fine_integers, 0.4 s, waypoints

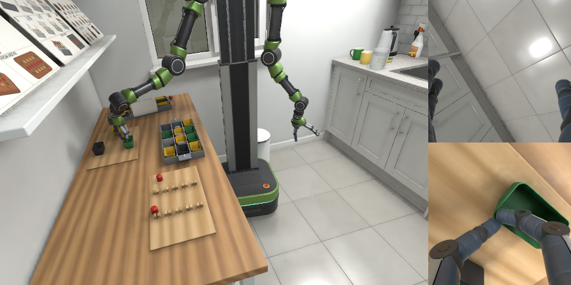R 299 -734 916, 0 0 -100, 59 81 0, 12, tips 0 -8 145, 12 5 143, -12 37 147. L 196 382 687, 29 41 -87, -50 -71 -50, 126, tips 0 75 145, 12 -74 147, -12 -74 147. Base. Camera 1485 -276 1539, -85 3 -53, 10 99 -10
29882,-73414,91591,-9748,-29847,-13,1162,0,-754,14483,1151,521,14315,-1151,3713,14670,19612,38191,68696,-25102,7922,-2094,12610,0,7517,14544,1151,-7408,14653,-1151,-7409,14653,0,0,0

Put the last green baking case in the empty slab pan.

30159,-72602,93152,-9749,-29848,-17,0,0,-418,14327,1151,314,14223,-1151,3746,14674,19608,38210,68686,-25111,7921,-2103,12610,0,7519,14543,1151,-7410,14652,-1152,-7410,14652,1,-2,-1
